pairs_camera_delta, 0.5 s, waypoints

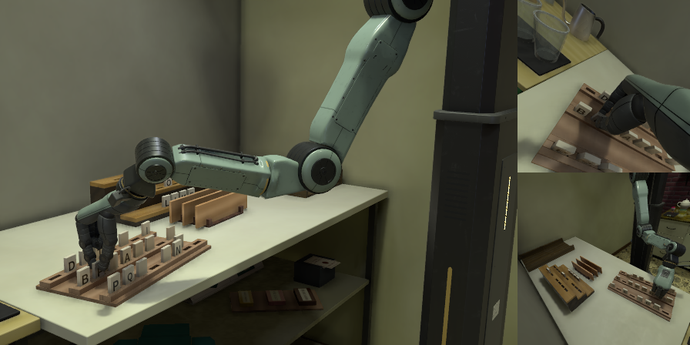R -332 184 1190, -6 97 23, -89 -15 43, 0, tips 19 44 149, 22 68 151, 8 53 90, -13 48 79. Base. Camera 477, 1 -98 -20

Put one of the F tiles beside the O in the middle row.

position x=+0 y=-14 z=-3 rotation rx=+0.0 ry=+0.8 rz=+0.1 thumb thumb_x=+1 thumb_y=+8 thumb_z=-3 index index_x=+1 index_y=-8 index_z=-3 middle middle_x=+0 middle_y=+0 middle_z=-5 ring ring_x=+0 ring_y=+0 ring_z=-5 | base forward=+0 left=+0 turn_left=+0.0
